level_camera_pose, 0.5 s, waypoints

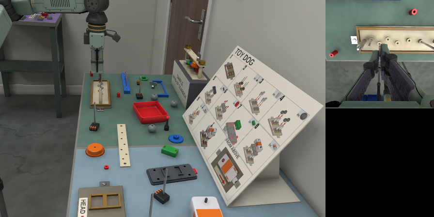R -214 413 1074, 0 100 1, 19 0 -98, 2. Base. Camera 497, 5 46 89, 100 -10 0
R447603519500600501519500402002 B500500500

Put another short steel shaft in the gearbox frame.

R447606519501600500518500402000
